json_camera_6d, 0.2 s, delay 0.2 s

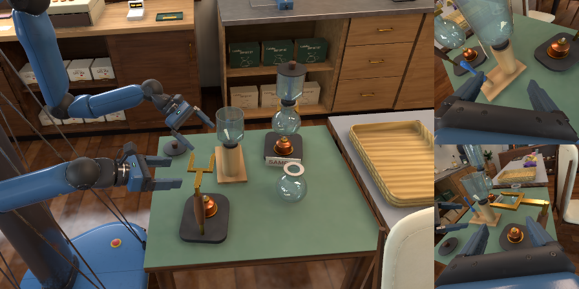R -122 75 905, 87 3 50, 39 57 -72, 80. L -54 -29 1139, 73 68 8, -64 72 -26, 94. Base. Camera 1583, -4 -77 -63
{"right": {"position": [-0.122, 0.075, 0.905], "rotation": [0.309, -0.821, -0.481, 0.395, 0.571, -0.720], "gripper": 0.080}, "left": {"position": [-0.054, -0.029, 1.139], "rotation": [0.232, -0.144, -0.962, -0.639, 0.723, -0.262], "gripper": 0.094}, "base": [0.000, 0.000, 0.000]}

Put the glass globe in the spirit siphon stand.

{"right": {"position": [-0.064, 0.026, 0.870], "rotation": [0.391, -0.825, -0.408, 0.432, 0.556, -0.710], "gripper": 0.080}, "left": {"position": [-0.054, -0.029, 1.139], "rotation": [0.232, -0.143, -0.962, -0.639, 0.723, -0.262], "gripper": 0.094}, "base": [0.000, 0.000, 0.000]}
